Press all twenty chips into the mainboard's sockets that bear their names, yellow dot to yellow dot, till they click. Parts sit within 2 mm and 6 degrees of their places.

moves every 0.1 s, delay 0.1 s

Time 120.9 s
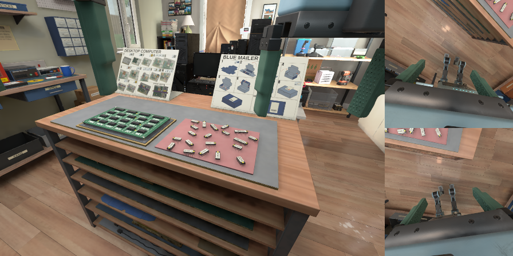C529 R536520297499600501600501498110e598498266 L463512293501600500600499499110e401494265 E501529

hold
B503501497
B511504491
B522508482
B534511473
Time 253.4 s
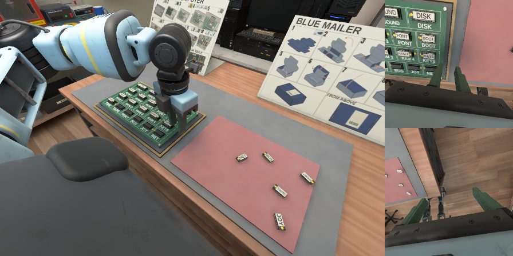C547 R609534239500600501577500436110e617515171 L492586331499600501564501423028e416535338 E539546

L550500467499537500500e558495509
L551500467500537500500e560495505
L550500468500537499500e561497499
L550500468500538499500e559498495
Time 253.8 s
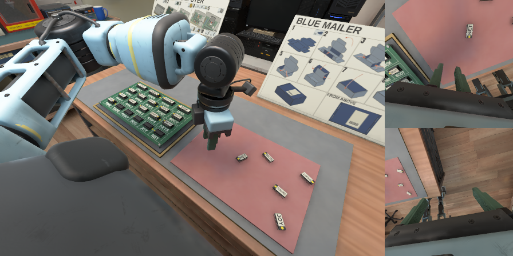C547 R609534239500600501577500436110e617514171 L513586317499600500513500401028e441532342 E539546

L550501468500538500500
L550506467500537500500
L549510468499536499500
L544513472499533499500e546506482
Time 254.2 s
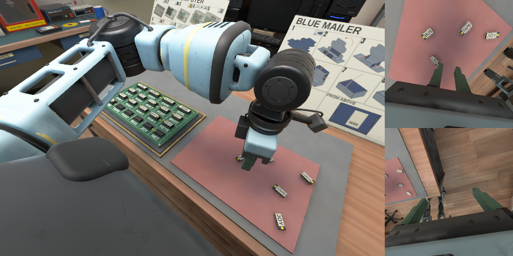C547 R609534239500600501577500436110e617515171 L535587303499600500458500409028e467533338 E539546

L536514477500527499500e537506483
L525511484500519499500
L515508491500511500500
L507504497500505499500
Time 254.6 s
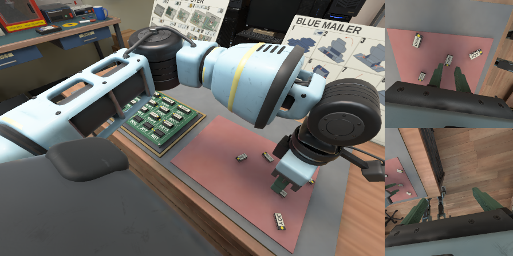C547 R609534239500600501577500436110e617514171 L551592292500600500425499434028e484536331 E539546

hold
hold
hold
L499505500
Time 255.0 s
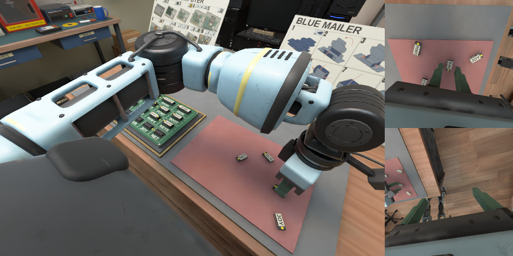C547 R609534239500600501577500436110e617514171 L553594291500600500422500437028e486537330 E539546

L499509499500500501500
L499511499
L500510500
L500507500
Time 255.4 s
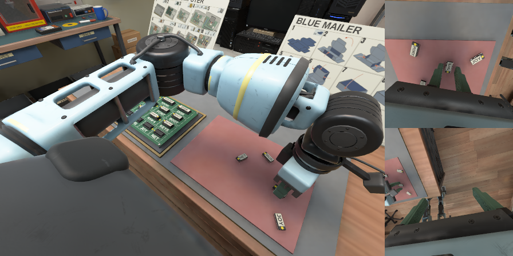C547 R609534239500600501577500436110e617514171 L552597291499600500422499437028e486538330 E539546

L500503501500500500481
hold
hold
hold
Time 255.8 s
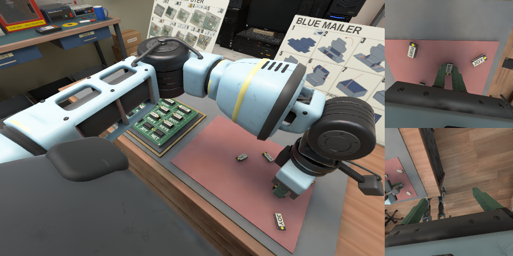C547 R609534239500600501577500436110e617514171 L552598291499600500422499437016e486539330 E539546

L500499500
L499492500500500500493
L499485500
L495480503
L489479506501499500500
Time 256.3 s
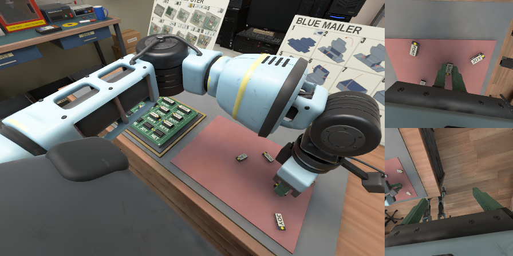C547 R609534239500600501577500436110e617514171 L552595291500600500422499437015e486538330 E539546

L479482513e478488511
L469487520500498500500e466489516
L459492527
L452497531500498501500
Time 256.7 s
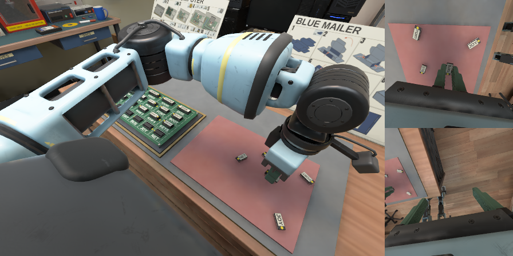C547 R609534239500600501577500436110e617515171 L544588297500600500423500436015e476533334 E539546

L449499533500497501500
L449500532500497500500
L450500532500497500500e439501507
L450500532500498501500e440502502
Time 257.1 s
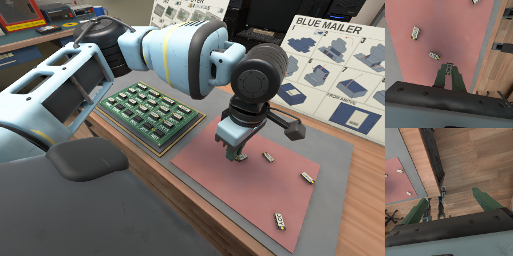C547 R609534239500600501577500436110e617514170 L522586310500600500426500433015e452534342 E539546

L450500532500498501500e441502497
L451500532500497500500
L450500532500497500500
L450500532500497501500
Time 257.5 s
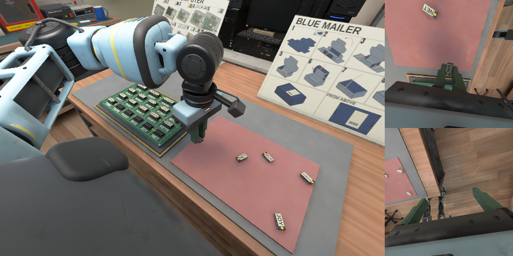C547 R609534239500600501577500436110e617515170 L501587325500600500429500430015e425536341 E539546

L451500532500498501500
L451500533500498500500
L450500533500497500500
L450500533500497500500
